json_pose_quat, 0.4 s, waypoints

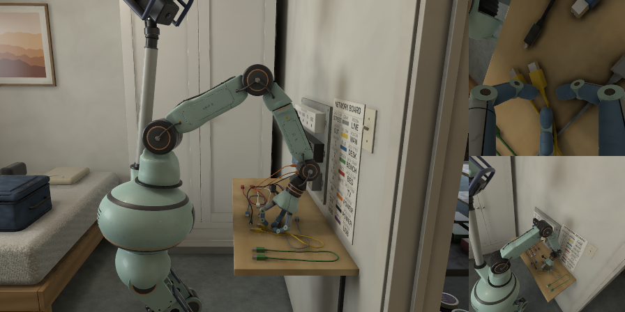R 326 -154 807, -48 12 -87, 84 -22 -49, 29, tips 0 -22 133, 19 11 132, -20 11 130. Base. Camera -144 -1226 1344, 29 93 -23, 96 -30 1
{"arm": {"position": [0.326, -0.154, 0.807], "rotation": [0.201, -0.766, -0.590, 0.158], "gripper": 0.029, "thumb": [0.000, -0.022, 0.133], "index": [0.019, 0.011, 0.132], "middle": [-0.020, 0.011, 0.130]}, "base": [0.000, 0.000, 0.000]}

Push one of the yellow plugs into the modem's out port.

{"arm": {"position": [0.326, -0.154, 0.808], "rotation": [0.204, -0.765, -0.591, 0.157], "gripper": 0.033, "middle": [-0.025, 0.017, 0.135]}}
